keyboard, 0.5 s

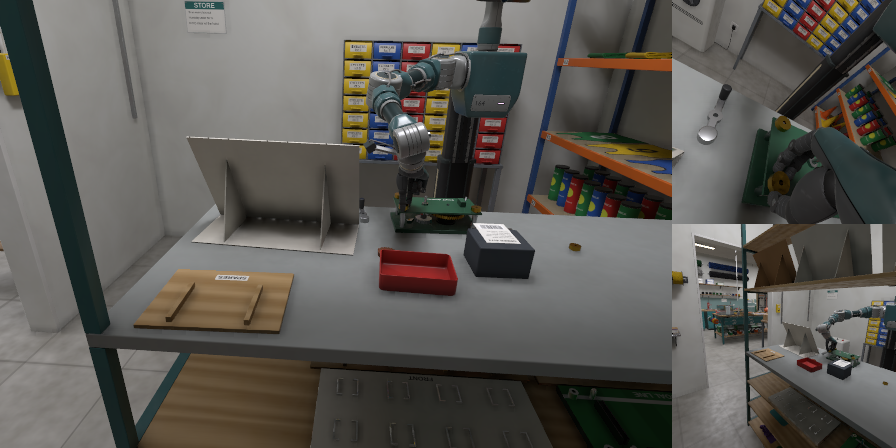R 196 374 1028, 0 100 -1, 31 1 95, 19, tips 16 30 124, 24 65 125, 6 64 125, -10 43 56, -22 42 51. Base. Camera 455, 1 39 92, 100 -2 0

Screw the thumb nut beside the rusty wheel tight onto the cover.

> e60 x15 thumb 0 2 -1 index 0 -1 -1 middle 0 -1 0
